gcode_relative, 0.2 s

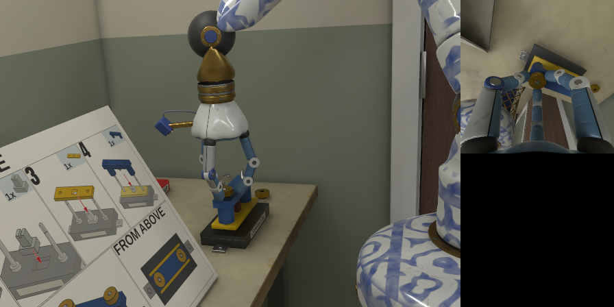R 460 -76 97, -1 0 -100, -10 -100 0, 30, tips 0 -22 147, 20 12 147, -20 12 147. Base. Camera 153 714 408, 33 -90 -29, -94 -33 -7

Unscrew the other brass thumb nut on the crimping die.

G91 G1 X-0.3 Y0.4 Z0.7 A0.1 B0.1 C-8.0 S11.9
M100 (thumb) 0.0 3.1 -1.4
M100 (index) -4.6 -2.9 -1.9
M100 (middle) 4.3 -2.2 -2.0
